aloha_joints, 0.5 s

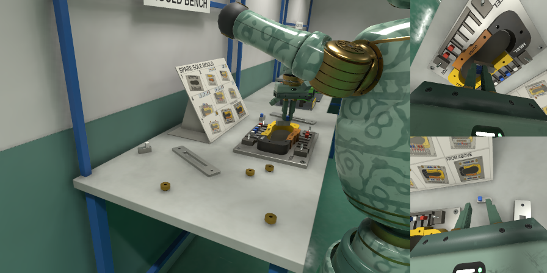R joints 94 28 -95 85 -122 43 9, 656 -28 99, 50 52 -70, 72 -70 -1, 33. L joints 123 26 -116 120 -103 79 -135, 411 89 112, 1 0 -100, 35 94 0, 12. Torso joints 254. Base. Camera -361 749 409, 85 -37 -37, -39 -92 3
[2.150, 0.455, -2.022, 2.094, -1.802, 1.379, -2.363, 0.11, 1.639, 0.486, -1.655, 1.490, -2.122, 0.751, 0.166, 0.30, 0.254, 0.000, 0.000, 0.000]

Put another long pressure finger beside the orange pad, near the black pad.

[2.154, 0.384, -2.023, 2.375, -1.894, 1.304, -2.478, 0.00, 1.530, 0.380, -1.609, 1.407, -2.525, 0.723, 0.549, 0.30, 0.256, 0.000, 0.000, 0.000]
